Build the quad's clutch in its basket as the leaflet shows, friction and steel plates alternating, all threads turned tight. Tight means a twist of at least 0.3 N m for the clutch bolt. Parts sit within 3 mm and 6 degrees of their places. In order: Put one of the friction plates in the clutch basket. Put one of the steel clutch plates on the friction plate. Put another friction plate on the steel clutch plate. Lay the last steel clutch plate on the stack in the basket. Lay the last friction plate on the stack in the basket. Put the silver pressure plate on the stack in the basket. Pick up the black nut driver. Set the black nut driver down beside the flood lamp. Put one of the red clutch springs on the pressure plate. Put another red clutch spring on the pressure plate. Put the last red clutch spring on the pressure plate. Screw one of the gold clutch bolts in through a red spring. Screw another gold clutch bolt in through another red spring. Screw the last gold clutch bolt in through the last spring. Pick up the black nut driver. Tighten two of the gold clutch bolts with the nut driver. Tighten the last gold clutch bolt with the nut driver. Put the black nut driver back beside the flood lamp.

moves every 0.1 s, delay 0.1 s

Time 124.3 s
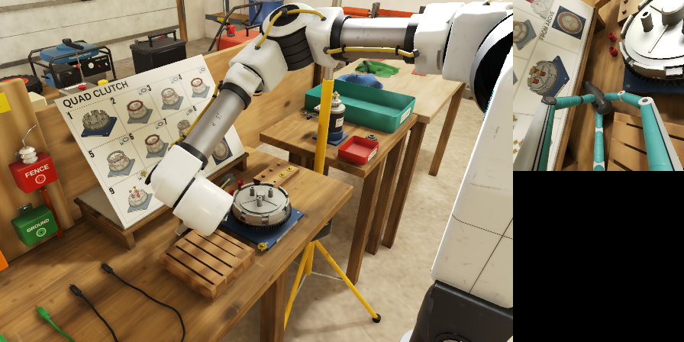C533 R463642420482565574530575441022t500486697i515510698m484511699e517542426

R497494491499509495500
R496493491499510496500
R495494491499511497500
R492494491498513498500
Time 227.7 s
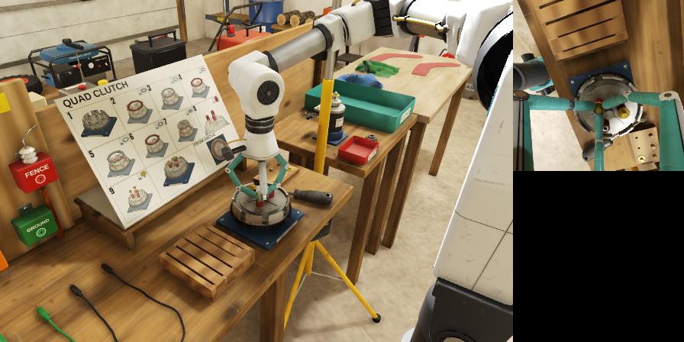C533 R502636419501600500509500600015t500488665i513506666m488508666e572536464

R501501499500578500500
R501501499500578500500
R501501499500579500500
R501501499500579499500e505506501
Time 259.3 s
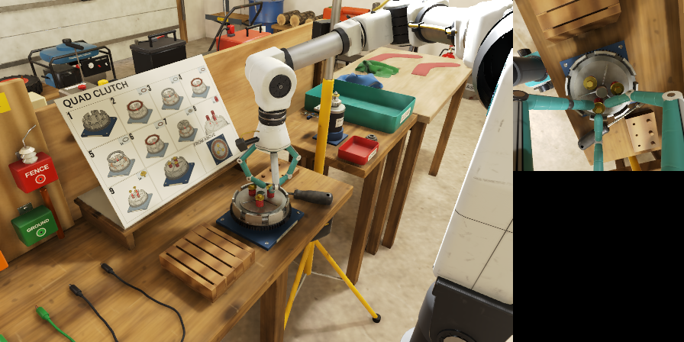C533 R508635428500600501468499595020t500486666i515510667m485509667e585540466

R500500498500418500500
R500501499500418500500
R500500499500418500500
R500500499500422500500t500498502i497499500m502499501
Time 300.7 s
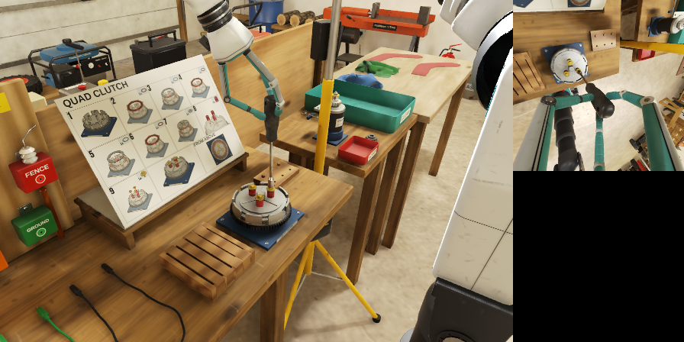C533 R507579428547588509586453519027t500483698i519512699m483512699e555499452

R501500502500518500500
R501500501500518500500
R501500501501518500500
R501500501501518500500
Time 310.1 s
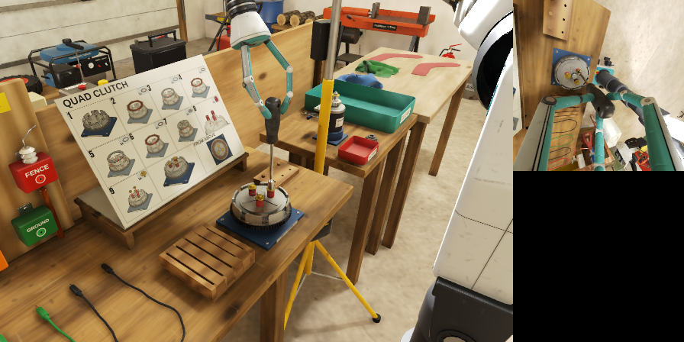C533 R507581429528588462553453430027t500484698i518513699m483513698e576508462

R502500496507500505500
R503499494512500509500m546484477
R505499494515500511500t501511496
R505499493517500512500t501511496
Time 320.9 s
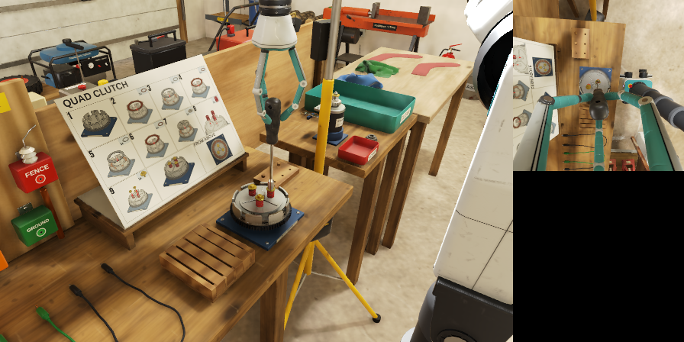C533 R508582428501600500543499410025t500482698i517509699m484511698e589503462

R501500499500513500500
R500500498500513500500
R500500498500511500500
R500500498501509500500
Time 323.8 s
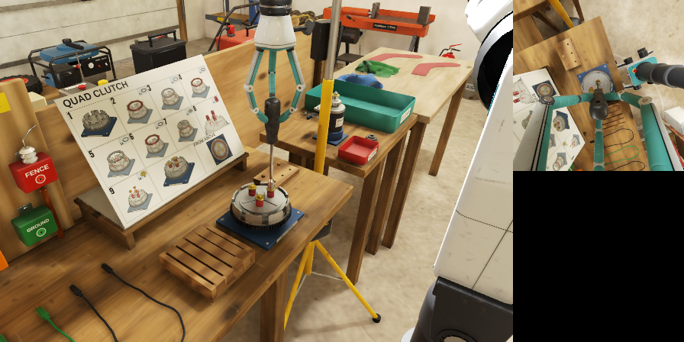C533 R508582428500600499503499400026t500481698i516510699m483511698e590502462

R500500499500506500500
R500501499500508500500
R500501499500510500500
R501500498501512500500
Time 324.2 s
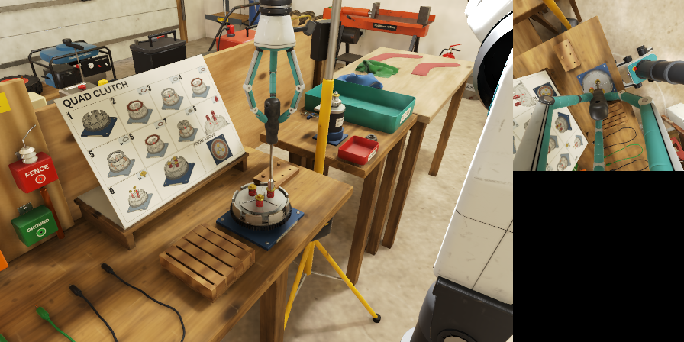C533 R508582428500600499498499400026t500481698i516510699m483511698e590502462

R500500498501513500500
R500500498500513500500
R500501498500512500500t501525492i452492478m536468478
R500501499500510500500
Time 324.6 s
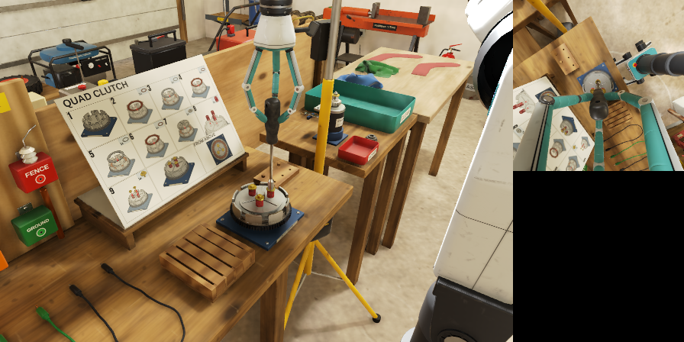C533 R508582428500600499485499401026t500481698i516510699m484511698e590502462

R500501499500508500500
R500500499500507500500
R500500499500506500500
R500501499500506500500
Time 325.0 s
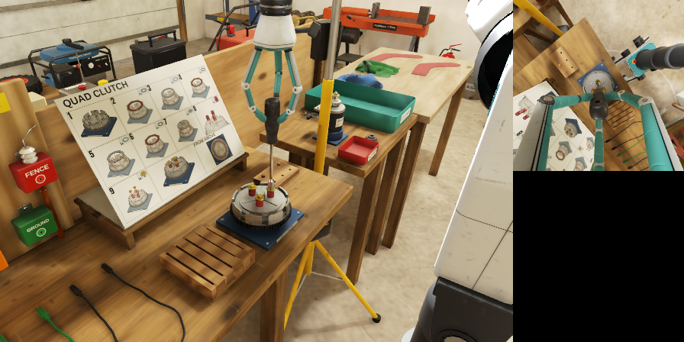C533 R508582428500600499478499402026t500481698i516510699m483511698e590502462

R500501498500505500500
R500501498500505500500
R500500498500505499500
R500500499500506499500
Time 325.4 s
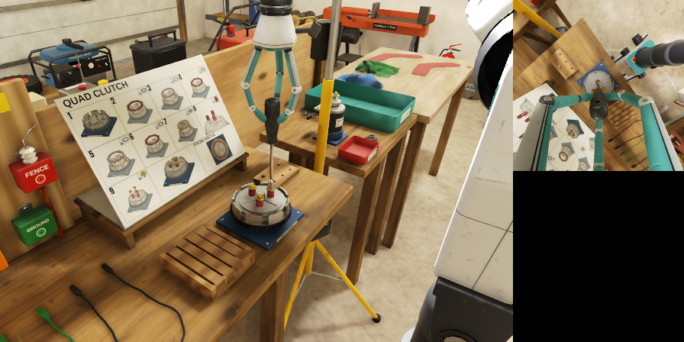C533 R508582428500600499475499403026t500481698i516510699m484511698e590502462

R500501499501506500500
R500501498501506500500t501525492i451493478m536467477
R501500498500506500500
R500500498500508500500
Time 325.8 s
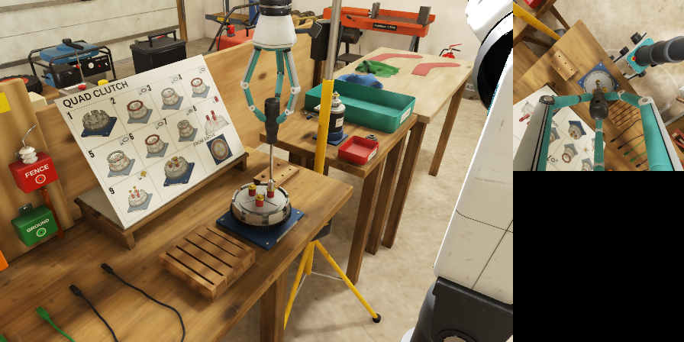C533 R508582428500600499471499404026t500481698i516510699m483511698e590502462

R500501499500510500500
R500501499500509500500
R500500499500508500500
R500500499500507500500
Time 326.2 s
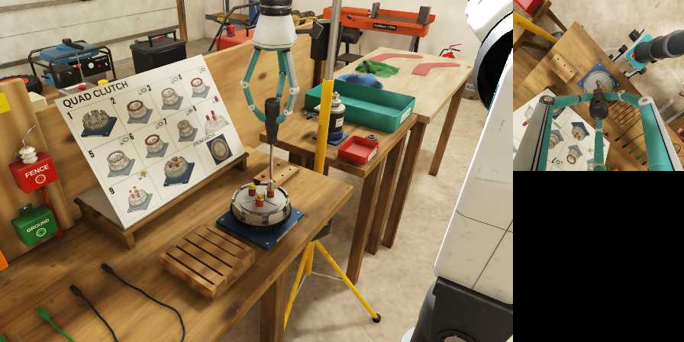C533 R508582428500600499464499407026t500481698i516510699m483511698e590502462

R500501499500506500500
R500501498500506500500
R500499498500500500500
hold
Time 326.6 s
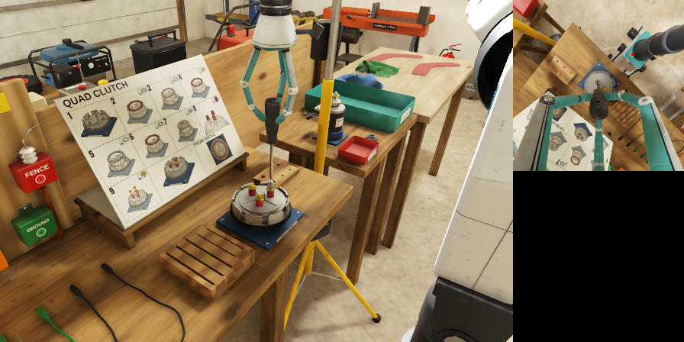C533 R508582428500600499460499408026t500481698i516510699m483511698e590502462

hold
hold
hold
hold
R500500499500503500500
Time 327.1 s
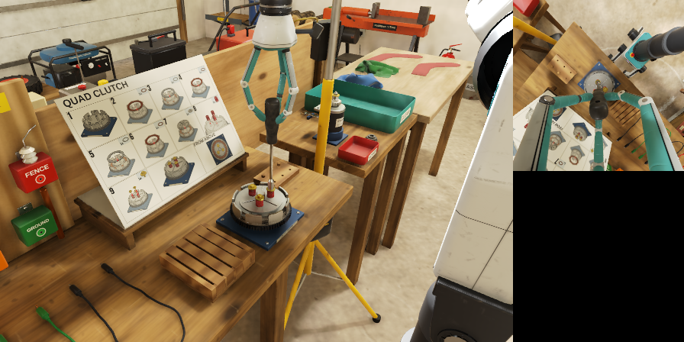C533 R508582428500600499462499408026t500481698i516510699m483510698e590502462

R500500499500506500500
R500500499500508500500
R500500498500509500500
R500500498500510500500
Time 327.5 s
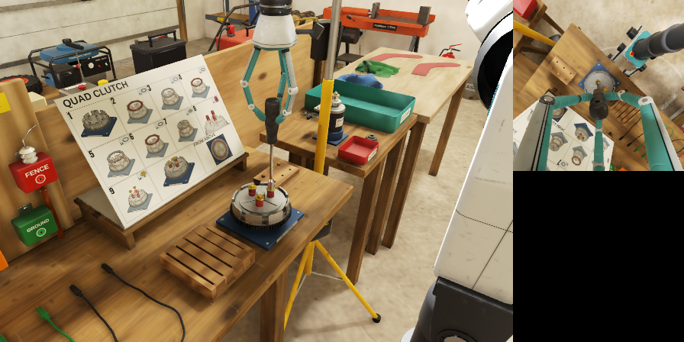C533 R508582428500600499457499410026t500481698i516510699m483510698e590502462

R500500498500510500500
R500500498500509500500
hold
R500499498500500500500
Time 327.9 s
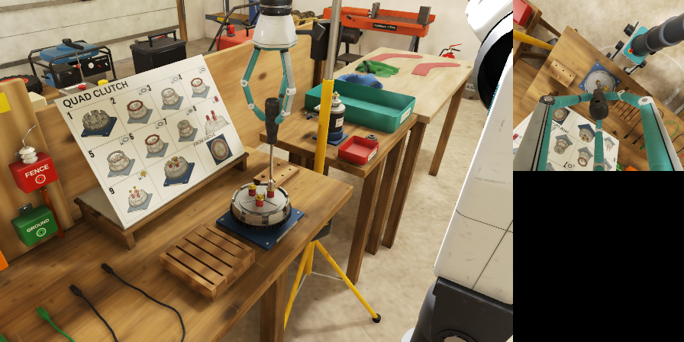C533 R508582428500600499451499413026t500481698i517509699m484511698e590502462

hold
hold
hold
hold
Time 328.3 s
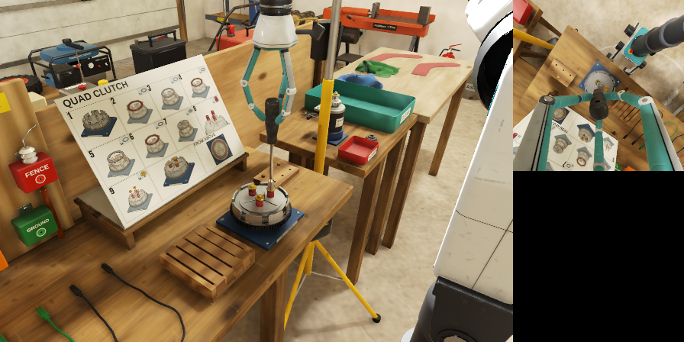C533 R508582428500600499453499412026t500481698i516510699m484511698e590502462

R500499499500496500500
R500499499500491500500
R500499499500487500500
R500498498500486500500
R500495498500490500500
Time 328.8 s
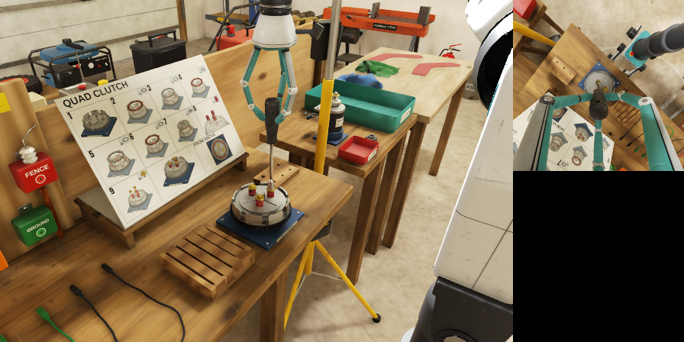C533 R508582428500600499463499407026t500481698i515511698m482509698e590502462

R500491498t501525491i454492478m538471477
R500489498500496500500
R500488498500494501500t501525491i456490479m540473477
R499488497500487501500
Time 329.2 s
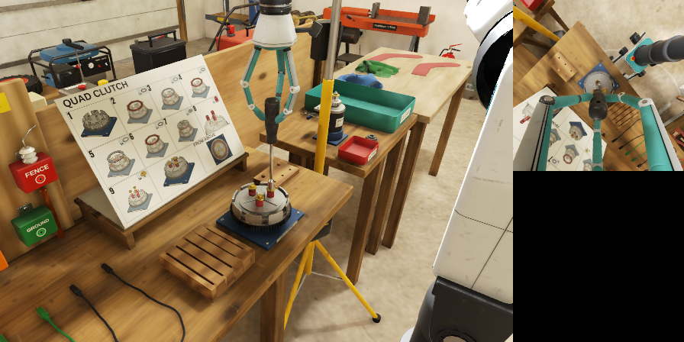C533 R509582428501600499471499404026t500481698i513513698m480508699e590503463

R499488496500480501500t500530488i465474480m541480480
R499488495501471501500e502499500
R499489494501462501500e499499499
R499497494501452500500t500526490i468478483m538481483e499503501
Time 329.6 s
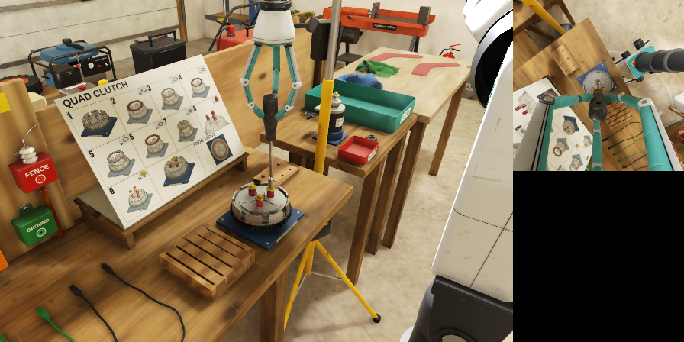C533 R508578427500600499494499400026t500482698i513511698m480508699e589502462

R497500495500444500500t500520493i475483488m530485488e498507502
R496499494500438500500t500523491i471481485m534483485e496508502
R496498492500434500500t500526490i467479483m538481483e495507502
R495498490500432500500t500530488i463477480m541478480e494507502
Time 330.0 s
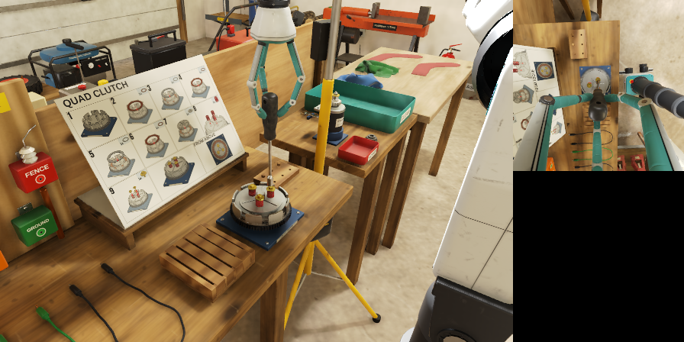C533 R507578426500600499552499414026t500481698i513512698m480508699e587503463

R494498490500431500500t500529488e493508502
R493499490500431501500e493507501
R493499490500431501500e493507501
R493499490500431501500e491506500
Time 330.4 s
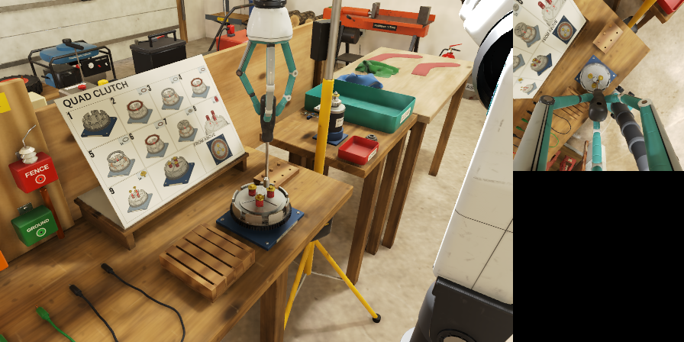C533 R506578424500600499593499463026t500482697i512513698m479507699e585505463

R493499490500431500500e492506501
R493499491500431500500
R494500492500433500500
R495500493500438501500
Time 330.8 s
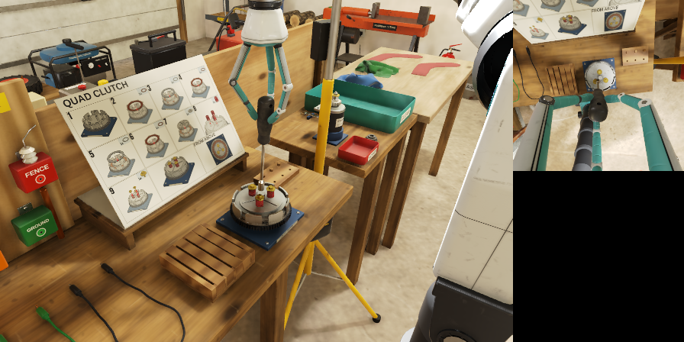C533 R503578421500600500589500545026t500482697i512513698m479507699e580507463

R497500495500445501500
R497499496500454500500t500528489m543479479e499504501
R498499496500462500500
R498499497500472500500
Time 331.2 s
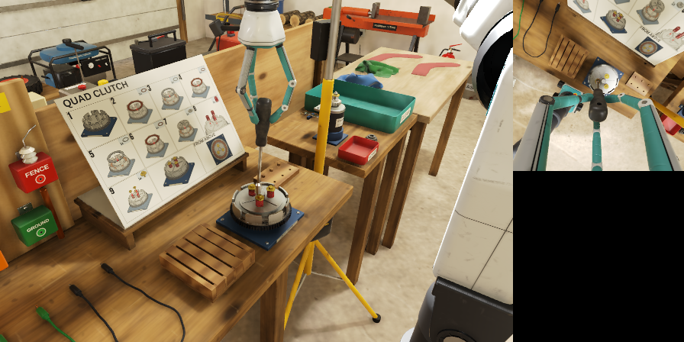C533 R502579420500600500549500587026t500482697i512513698m479508699e579508463

R499499497500480500500
R500499498500488500500
hold
hold
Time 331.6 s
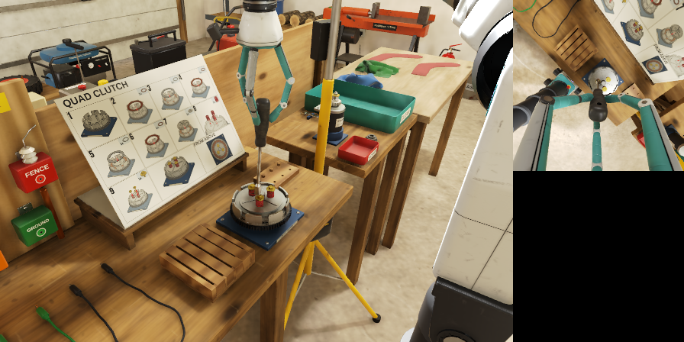C533 R501579420500600500528500596026t500482697i512513698m479508699e578509463

hold
hold
R500499498501495500500
R500499497501490499500
R499499496501483498500i464477480
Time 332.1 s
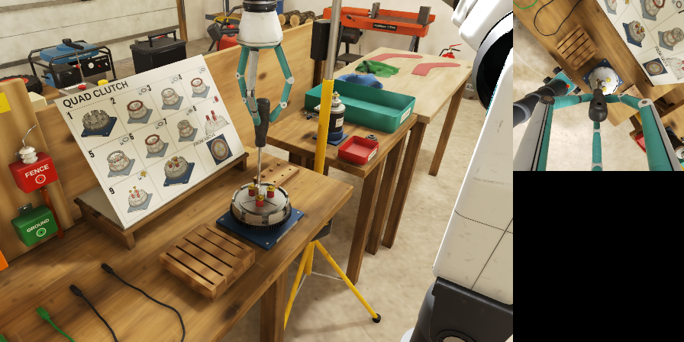C533 R501579420500600500525500597026t500482697i512513698m479508699e578509463

R499499496501479498500
R499500496502478498500
R499500496502479498500
R500501496502483498500
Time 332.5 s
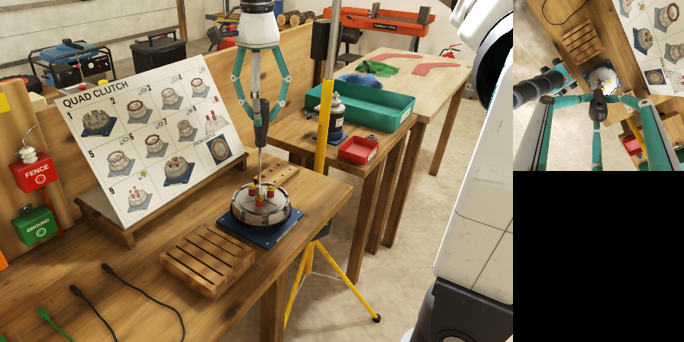C533 R501579419502600501507499600026t500482697i512513698m479508699e576509463

R500501497501488499500
hold
hold
hold
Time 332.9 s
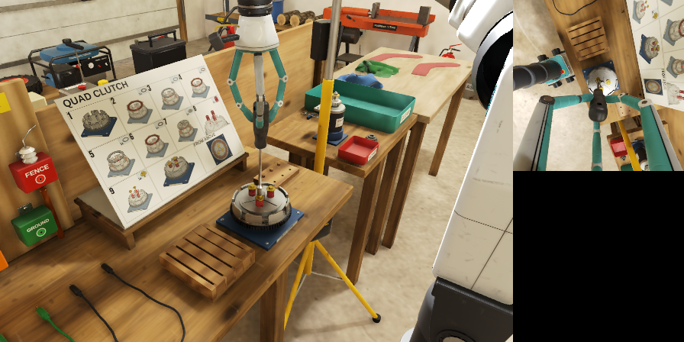C533 R501580419503600503491497600026t500482697i512513698m479508699e574510462

R500499498
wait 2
R500499498t500527490
R500500498
R500501498
R500503498
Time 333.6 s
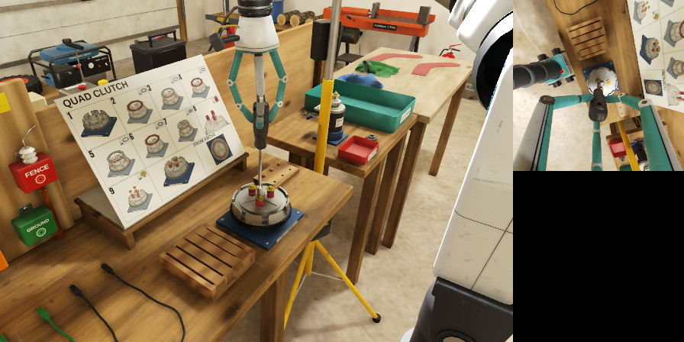C533 R501580419503600503490497600026t500482697i512513698m479507699e574510462

R500503498
R500503498m544480478
R500502498
hold
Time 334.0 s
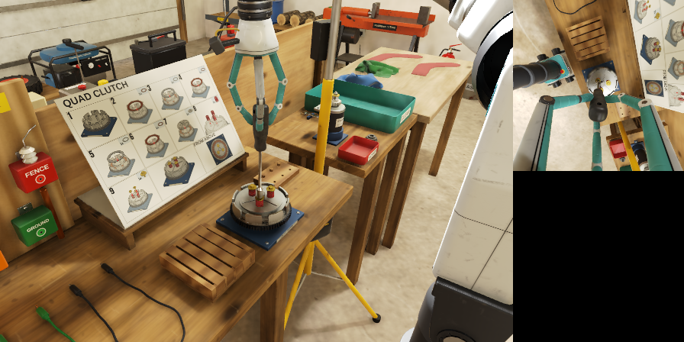C533 R501582419503600503490497600026t500482697i512513698m479508699e574511462

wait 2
R500500499500503500500
R500500499500508500500
R500500499500514500500
R500500499500517500500i463478480
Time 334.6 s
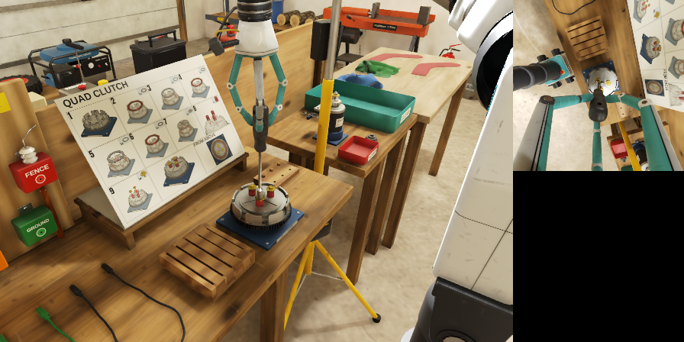C533 R501582419503600503495497600026t500482697i512513698m479508699e574511462

R500500499500519500500
R500499499500519500500
R500500499500519500500
R500500499500519500500
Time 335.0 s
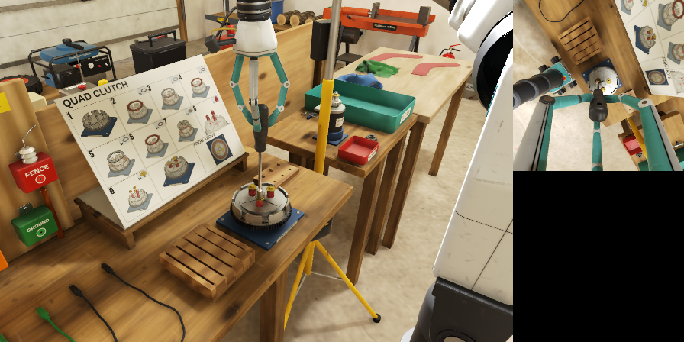C533 R501582419504600502512497599026t500483697i512513698m479508699e574511462

R501500499500519500500
R501500500500519500500
R501500500500519500500
R500499500500519500500
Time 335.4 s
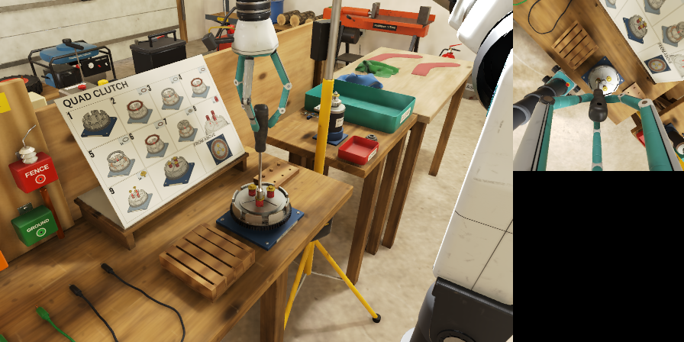C533 R501582419504600501532498595026t500483697i512513698m479508699e574511462

R500500499501519500500
R500500499501519500500
R500500499501519500500
R500499499500519500500
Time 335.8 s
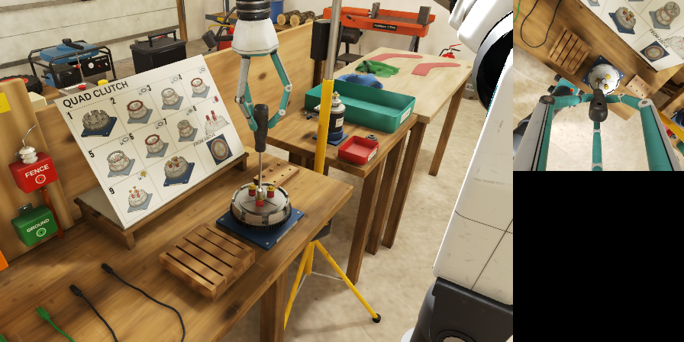C533 R501582419504600501551497586026t500483697i512513698m479508699e574511463

R500500499500519500500
R501500499500519500500
R501500499500519500500
R501499499500519500500
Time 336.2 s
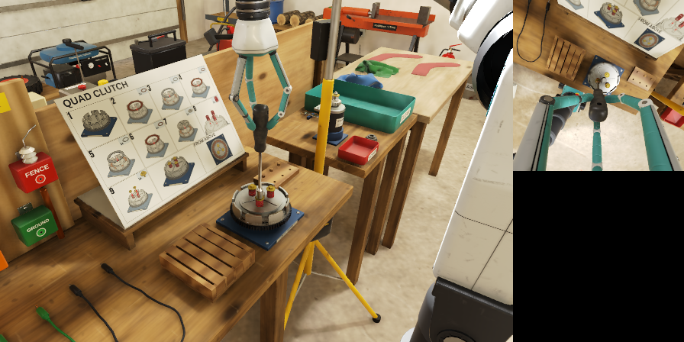C533 R501582419504600500570497572026t500483697i512513698m479508699e575511463

R501499499500519500500
R501500499500519500500
R501500499500519500500
R501499499500519500500t500526491i463478480
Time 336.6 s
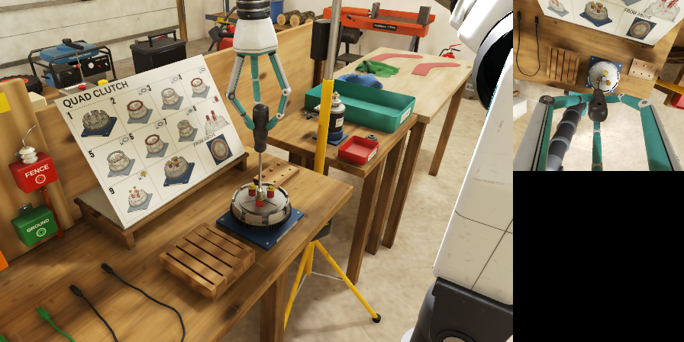C533 R501582419504600498581497558026t500483697i512513698m479508699e575511463

R501499499500519500500
R501500499501519500500
R501500499501519500500
R501499499501519500500
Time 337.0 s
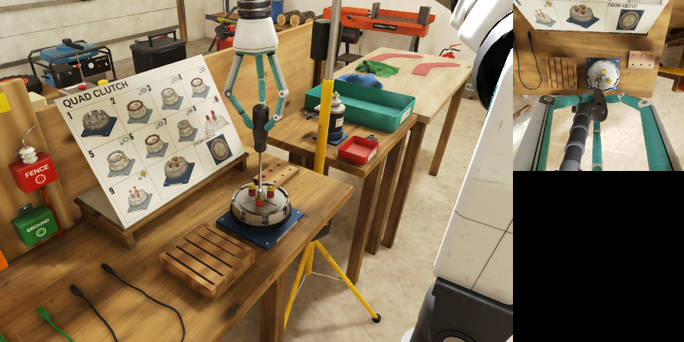C533 R501582420504600498593497538026t500482697i512513698m479508699e576511463

R501500499500519500500
R501500499500519500500
R501500499500519500500
R501500499500518500500
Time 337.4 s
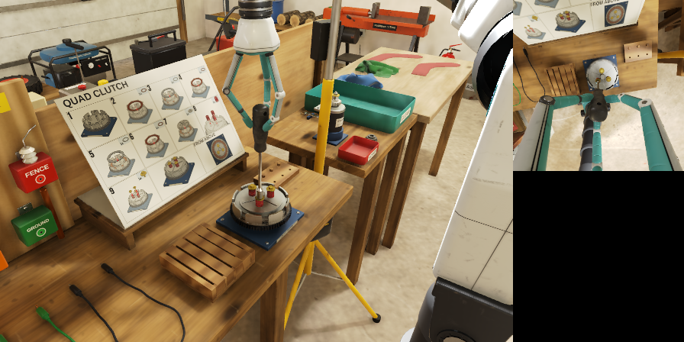C533 R501582420503600497598497520026t500482697i512513698m479508699e577511463

R501500499500519500500
R501499499500519500500
R501500499500519500500
R501500499500519500500
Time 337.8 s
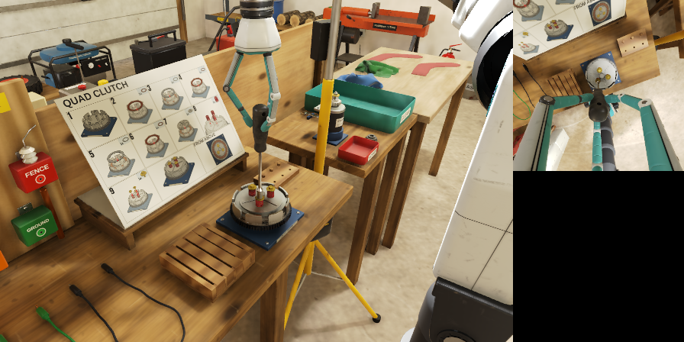C533 R501582420502600496600497497026t500482697i512513698m479508699e578511463

R501500499500519500500
R501500499500519500500i462479480m544478478
R501499499501519500500
R501500498501519499500
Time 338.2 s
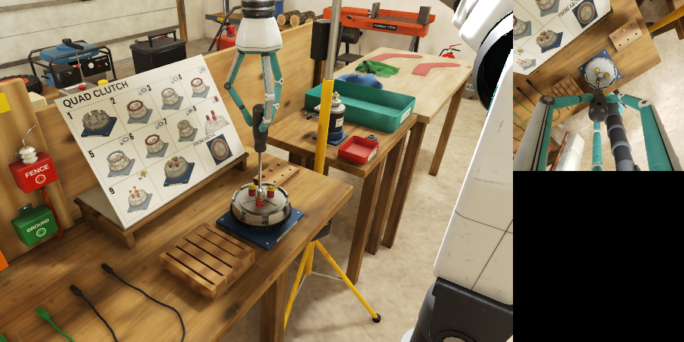C533 R502582420502600495597497477026t500482697i512513698m479508699e579511463

R501500498500519499500
R501500498500519500500
R501499499500519500500
R501499499500519500500
